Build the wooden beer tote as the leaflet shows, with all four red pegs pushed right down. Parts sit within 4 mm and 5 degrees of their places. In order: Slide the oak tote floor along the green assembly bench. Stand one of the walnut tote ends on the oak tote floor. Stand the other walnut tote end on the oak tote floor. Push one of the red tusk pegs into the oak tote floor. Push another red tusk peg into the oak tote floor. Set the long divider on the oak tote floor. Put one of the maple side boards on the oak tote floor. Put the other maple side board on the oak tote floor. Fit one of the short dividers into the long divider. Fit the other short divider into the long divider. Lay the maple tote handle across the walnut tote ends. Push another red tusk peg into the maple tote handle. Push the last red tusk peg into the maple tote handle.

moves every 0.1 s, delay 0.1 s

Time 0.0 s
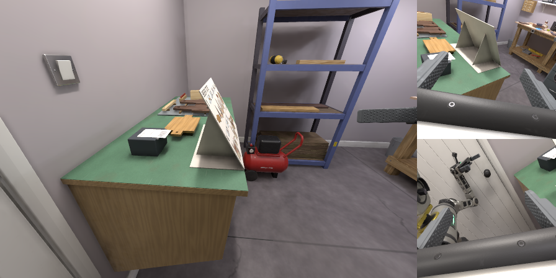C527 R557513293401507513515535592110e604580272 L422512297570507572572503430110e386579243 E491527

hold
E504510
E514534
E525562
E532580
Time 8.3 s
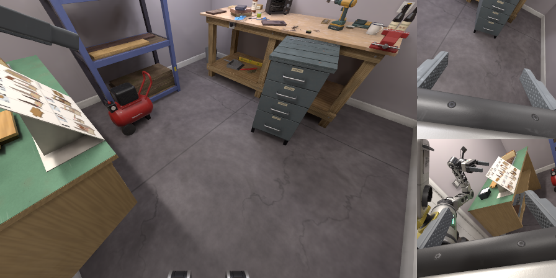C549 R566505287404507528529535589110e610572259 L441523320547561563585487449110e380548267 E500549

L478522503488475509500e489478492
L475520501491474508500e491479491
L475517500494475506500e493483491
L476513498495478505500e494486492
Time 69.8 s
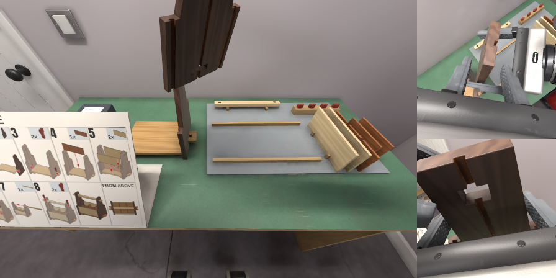C549 R498498334431518570571501570103e602515288 L501485324532571562568528432044e418473275 E500549

L505510509
L503505505
hold
hold
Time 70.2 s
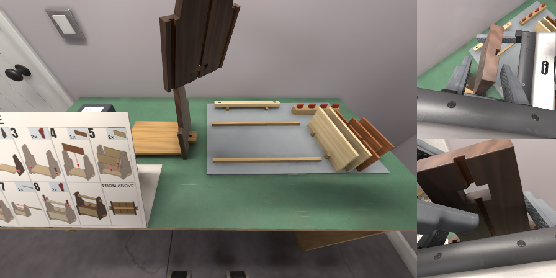C549 R498498334431518570571501570103e602515288 L503489327532571562568528432044e419474277 E500549

L499500500500500500492
hold
L500500500
L501500500500500500464
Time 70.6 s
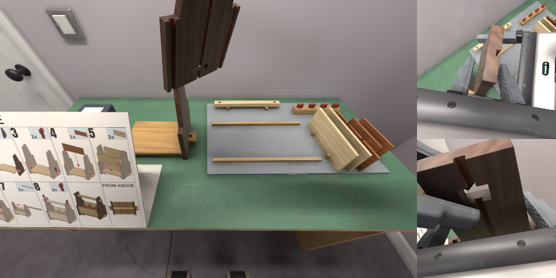C549 R498498334431518570571501570103e602515288 L503489327532571562568528432036e419474277 E500549

hold
hold
hold
hold
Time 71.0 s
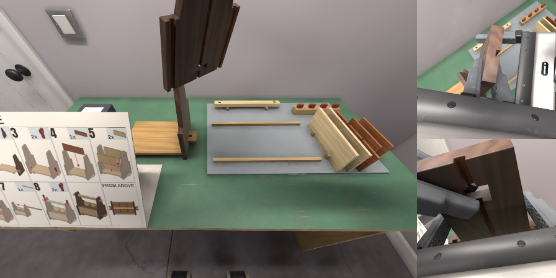C549 R498498334431517570571501570103e603515288 L503489327533572562568528432015e419474277 E500549

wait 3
R500500500500500500510
hold
hold
L500499499
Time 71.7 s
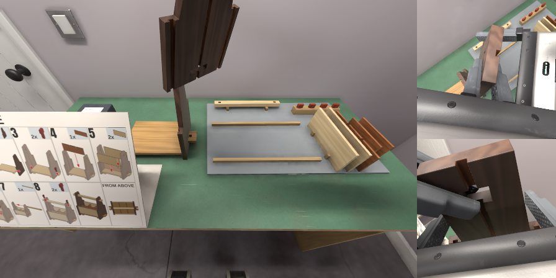C549 R498498334431517570571501570110e602515288 L503489328532572562568528432015e419474277 E500549

hold
hold
R503498496
R508496491
R516492484
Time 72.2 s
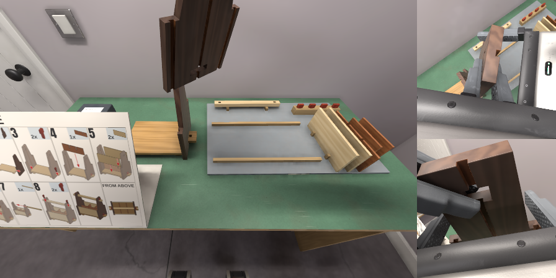C549 R499498333431517570571501570110e603515287 L503489327532572562568528432015e419474277 E500549

R524488477
R528490476498501499500
R528496481497504499500 L499498500501499500500
R529505488495507498500 L494494500503499499500
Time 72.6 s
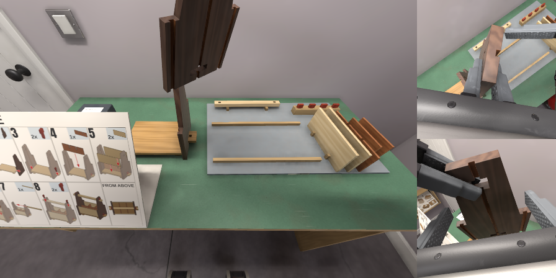C549 R511494323433519571573502568110e612514277 L503489327532572562568528432015e419474277 E500549

R531515495492510497500e516499478 L486487501506500499500
R532520499490512497500 L477479502510499499500
R534523500489513497500 L468473502514498498500
R537525500488514496500 L463478503513497497500
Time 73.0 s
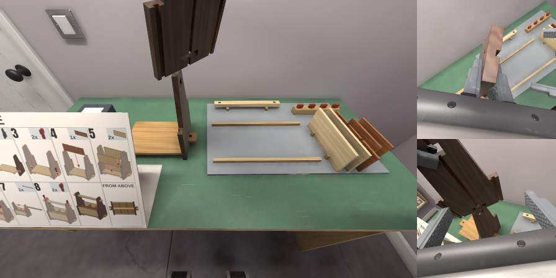C549 R523501322444530577582506557110e617514270 L495483328533564570570534437015e414475274 E500549

R537525500488515496500 L462492505508495497500
R537524500488515496500 L462509507502493497500
R538525499488515496500 L462524508498492496500e472518490
R537525499488514496500 L461533508496490496500
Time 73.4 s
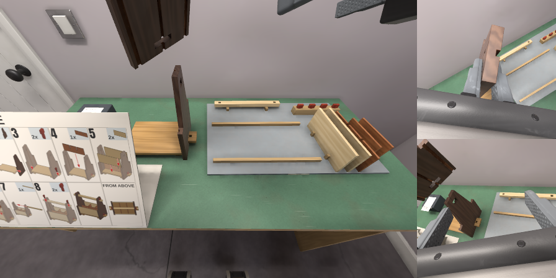C549 R542513322467549581594510533110e623517260 L476484331529556578577534447015e398482268 E500549

R537524498488514496500 L460535508496489496500
R538524498488515496500 L461536509495490496500
R537524498489515496500 L460537509495490496500
R537524498489515496500 L460536508495489496500
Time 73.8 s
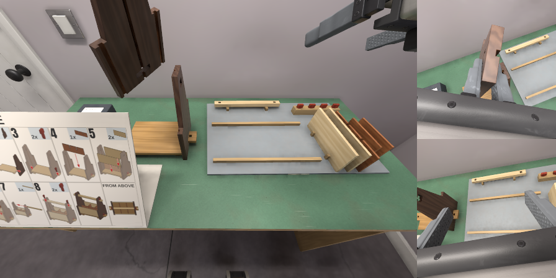C549 R556522321485563576599509513110e625519256 L461498335521560577586526456015e389490265 E500549

R537524497488515496500 L460536508495489495500e480524487
R536522497489514496500 L460536508495490495500e482524486
R531520497490512497500 L460536508495490496500e484525487
R524515497492509498500 L460536508495489496500e486524487
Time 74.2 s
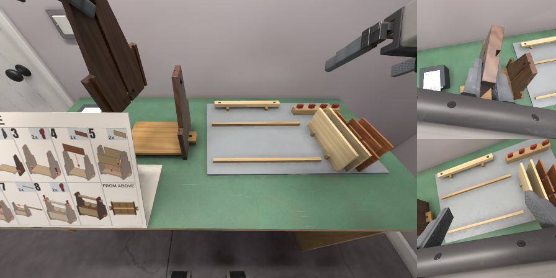C549 R572533320504575566599504490110e627522251 L443515339513565575594517469015e380501260 E500549

R516510498495506498500 L461535508495489496500e488522487
R509505499498504498500 L461535507495489496500
L460536507495489495500
R500500500500500500500 L461535507495490495500
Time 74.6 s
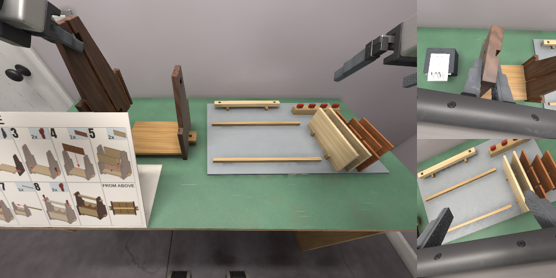C549 R578536319511579561598500482110e627523250 L424533343505570571599507486015e374514253 E500549

L465532507495491496500
L472528505496492497500
L481524504498495498500
L491522502499497499500
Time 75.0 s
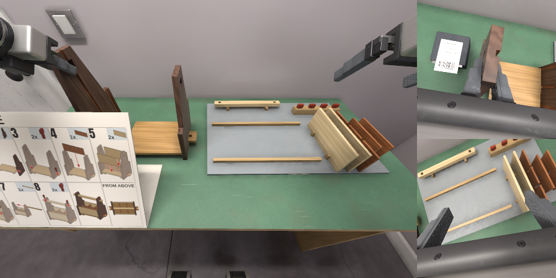C549 R578536319511579561598501482110e627523250 L411547346501574567600501497015e372520250 E500549

L498522500
L503519499
L503513499
L502507499
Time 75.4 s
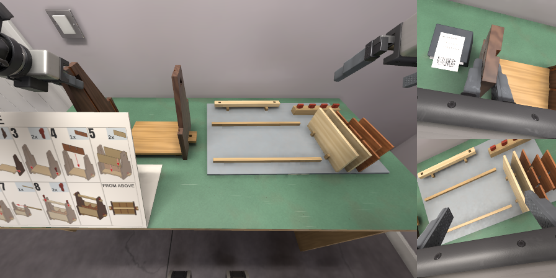C549 R578536319511579561598501482110e627523250 L411555346500575567600501498015e372522249 E500549

hold
hold
L500500500499500500500
hold
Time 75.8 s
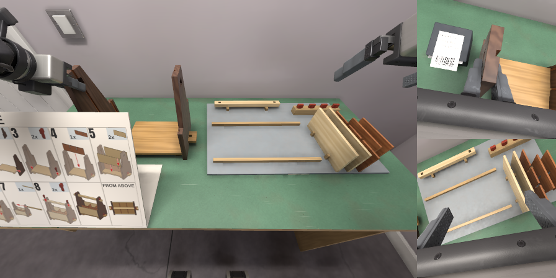C549 R578536319511579561598501482110e627523250 L411556346500574567600501498015e371522249 E500549

hold
L500500499500498500500
L500500499500496499500
L499499500500495499500
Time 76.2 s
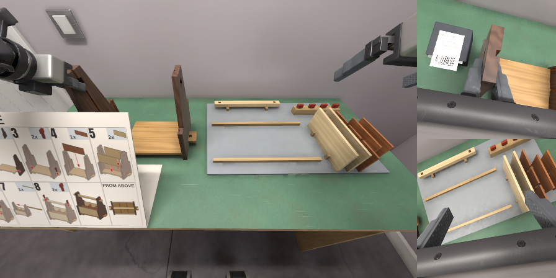C549 R578536319511579561598501482110e627523250 L411556346499574567600500501015e372522250 E500549

L499499500500495500500
L499499500500496500500
L500500499
L502500499500499500500
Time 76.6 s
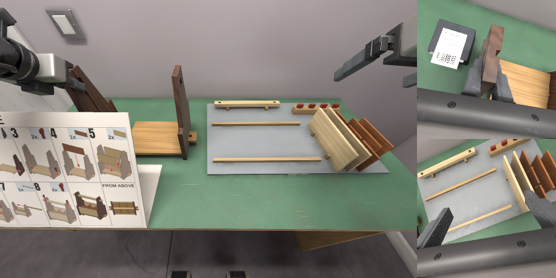C549 R578536319511579561598501482110e627523250 L411556346496574567600500506015e372521250 E500549

L503499499
L504500500
L503500500
hold
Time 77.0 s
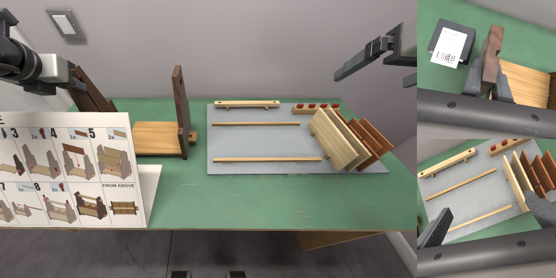C549 R578536319511579561598501482110e627523250 L412556346495574567600501507015e372521251 E500549

L501500501
L501500502e501495501
L501500503
hold
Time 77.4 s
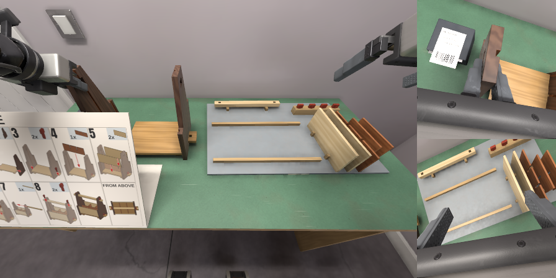C549 R578536319511579561598501482110e627523250 L412556346495574567600500507015e372520252 E500549

hold
L502500501500501500500
L503500501500502500500
L504500501500504499500
L504500500500505499500
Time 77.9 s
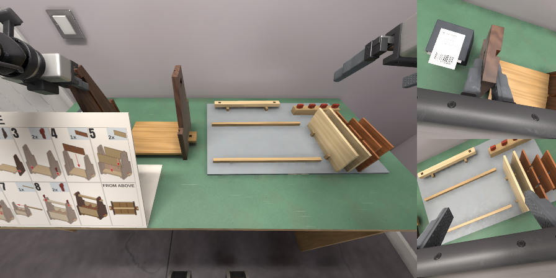C549 R578536319511579561598501482110e627523250 L413556347495574567600501506015e372519252 E500549

L504500500500505499500
L503500500500504499500
L502500500
hold
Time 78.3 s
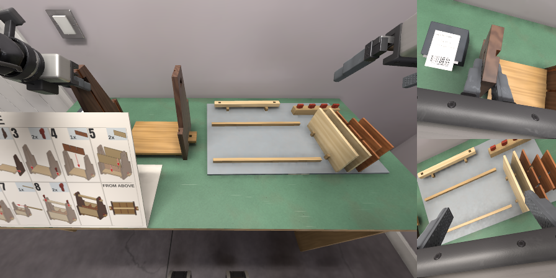C549 R578536319511579561598501482110e627523250 L414556347501574567600500499015e372520251 E500549

hold
L503499499
L507499499
L512499500
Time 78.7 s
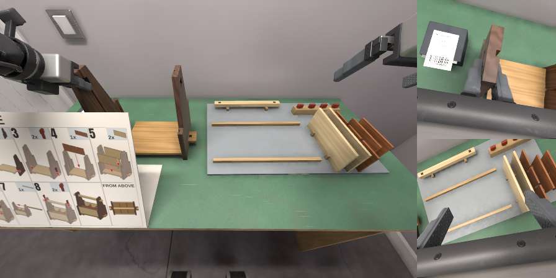C549 R578536319511579561598501482110e627523250 L415556346501574567600500499015e372520251 E500549

L515499500
L515499499500501500500
L513499499
L510499500
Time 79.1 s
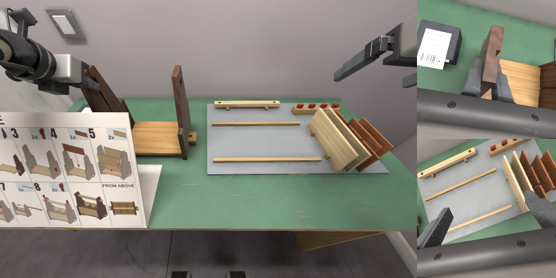C549 R578536319511579561598501482110e627523250 L422556346501574567600500498015e374518255 E500549

L508499500
L505499499
L503499499
hold
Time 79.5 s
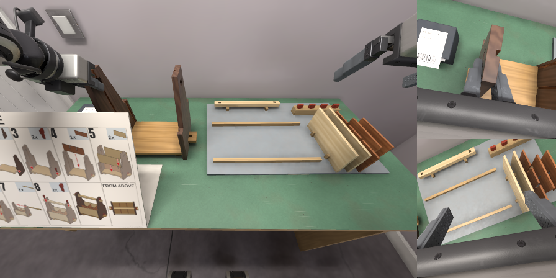C549 R578536319511579561598501482110e627523250 L424556346500574567600501499015e374517257 E500549

hold
hold
L501500500500500499527
hold
hold
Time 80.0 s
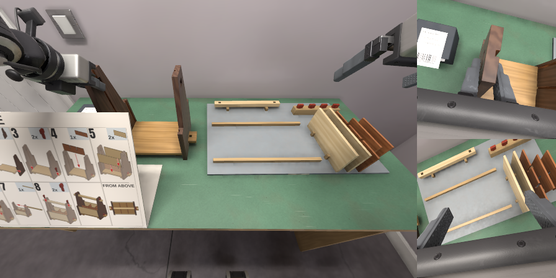C549 R578536319511579561598501482110e627523250 L424556346500574567600501499042e374517257 E500549

hold
hold
L500500500
L500498499
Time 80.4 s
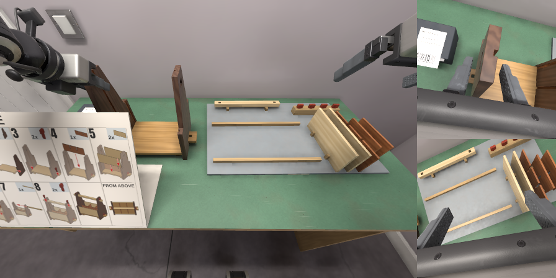C549 R578536319511579561598501482110e627523250 L424556346501574567600500499042e374517257 E500549

L500494498
L500488495
L500480491
L499475487499500500500
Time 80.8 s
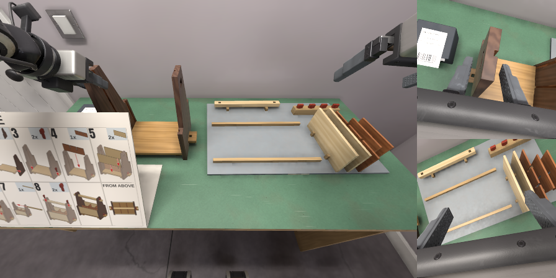C549 R578536319511579561598501482110e627523250 L424553345501574567600500499042e374517256 E500549

L499474484499499500500
L499477477498496500500
L497483469497493500500
L496488464496492500500
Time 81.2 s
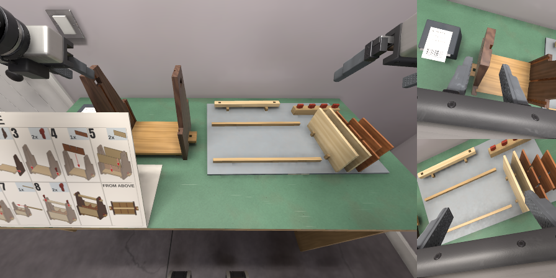C549 R578536319511579561598501482110e627523250 L424542338499575566600500501042e373516253 E500549

L497492462496491500500
L497495468496492501500
L498497478497494501500
L499499489
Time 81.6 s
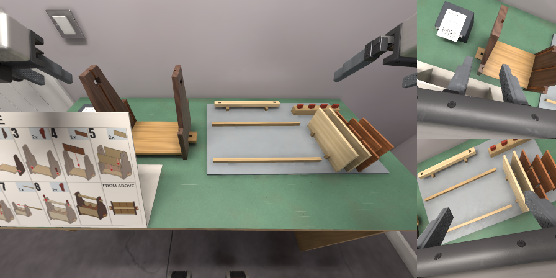C549 R578536319511579561598501482110e627523250 L422538321491579561599501514042e372517248 E500549

L499500496499498500500
hold
L500500500500500500500
hold
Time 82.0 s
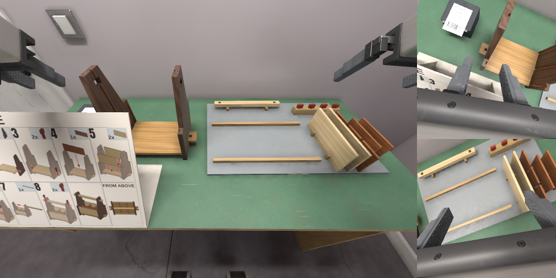C549 R578536319511579561598501482110e627523250 L422538319489579560599501516042e372517247 E500549

hold
B498500505
B495500519
B491500536
R498499500 B488499550
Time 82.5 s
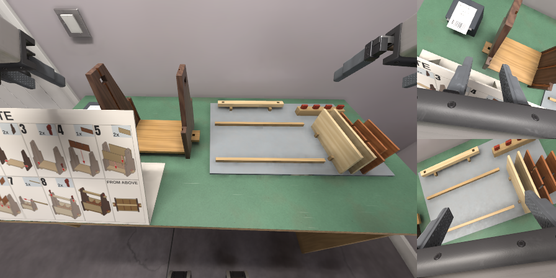C549 R578537319510579561598501482110e627523250 L422538319489579560599501516042e371517247 E500549

L499500499 B487499555
B488500550
B491500537
B495500520
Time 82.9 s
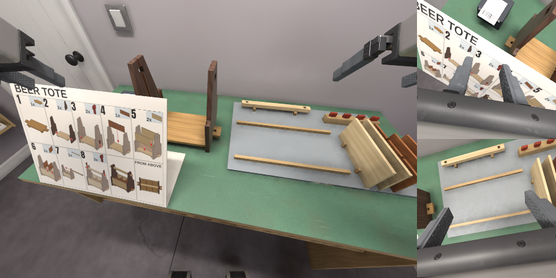C549 R577536319511579561598501482110e628523249 L422538319489579560599501516042e372517250 E500549

R502501500 B503500512
L502500502e500496499 B511500520
L500501502 B518500533
R498500502 B519500537
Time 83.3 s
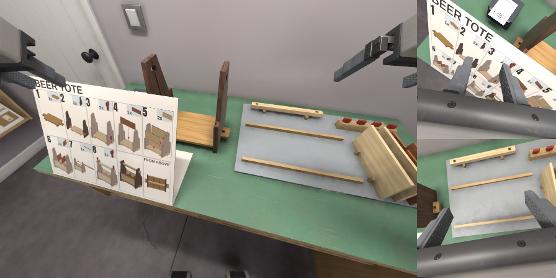C549 R578536319510579561598501482110e627523250 L422538319489579560599501516042e372516247 E500549

B514500527
hold
R502500497
L501499499
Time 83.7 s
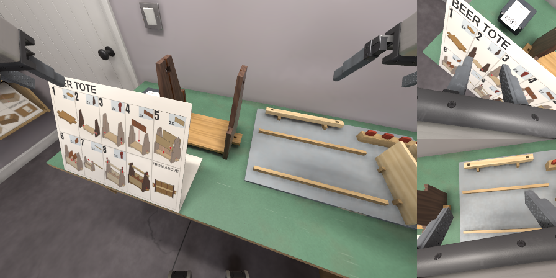C549 R578536319511579560598501482110e627522250 L422538319489579560599501516042e372516246 E500549

R500500500
hold
hold
hold
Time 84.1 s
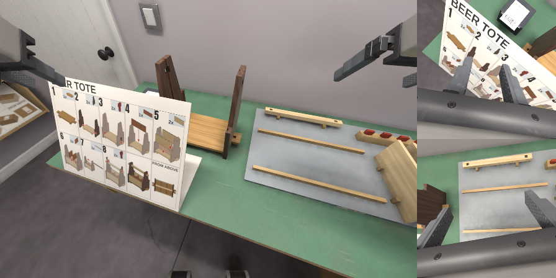C549 R578536319511579561598501482110e627523250 L422538319489579560599501516042e372516247 E500549

R505503501
R512506502500500500493
R523511503501501500500
R533516504501501500493
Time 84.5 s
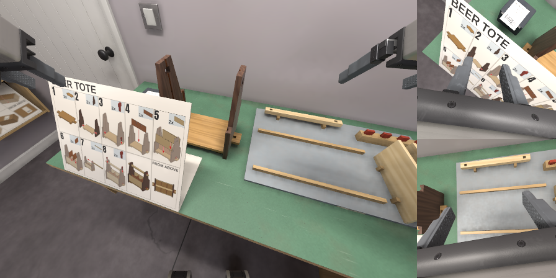C549 R583539320511578561598501481103e628525244 L422538319489579560599501516042e372516247 E500549

R542520506501502499500
R547522507502502499493
R549523507
R550523506502502500493
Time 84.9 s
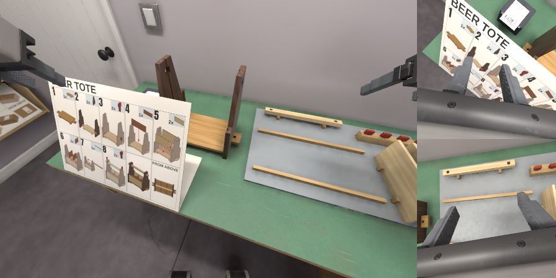C549 R600547322513577562598500480089e629527232 L422538319489579560599501516042e372516247 E500549

R549523506502502499500
R549523507502502499493
R549523507502502499500e499502489
R549523507502502500493e500503493
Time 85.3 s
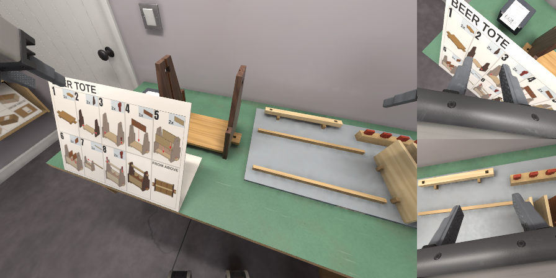C549 R625559326515576564597500477075e629528220 L422538319489579560599501516042e372516247 E500549

R549523507502502500500e500502498
R549523507502502499493
R548523507502502499500
R548523508502502500493
